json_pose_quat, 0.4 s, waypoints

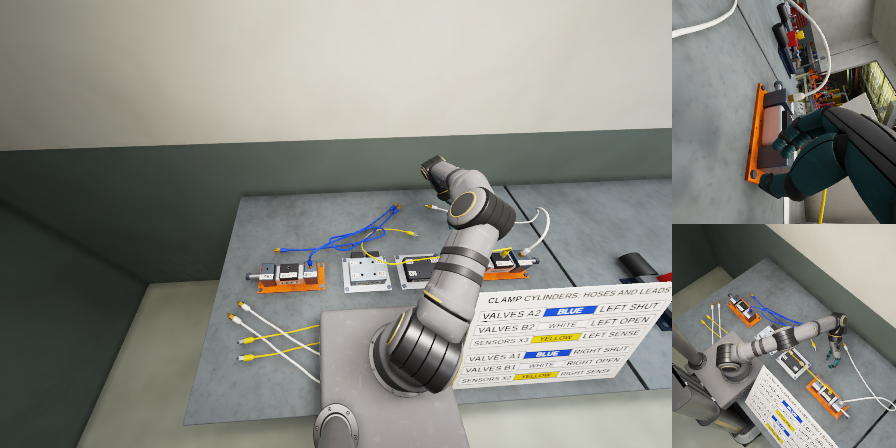R 417 -276 933, -48 2 -88, -44 -87 21, 27, tips 13 19 104, 20 59 105, 6 59 105. Base. Camera 13 154 1543, 59 -3 -81, -6 -100 0
{"arm": {"position": [0.417, -0.276, 0.933], "rotation": [0.051, 0.938, -0.246, -0.241], "gripper": 0.027, "thumb": [0.013, 0.019, 0.104], "index": [0.020, 0.059, 0.105], "middle": [0.006, 0.059, 0.105]}, "base": [0.000, 0.000, 0.000]}

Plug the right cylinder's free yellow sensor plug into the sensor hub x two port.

{"arm": {"position": [0.444, -0.212, 0.918], "rotation": [0.078, 0.853, -0.511, -0.071]}}
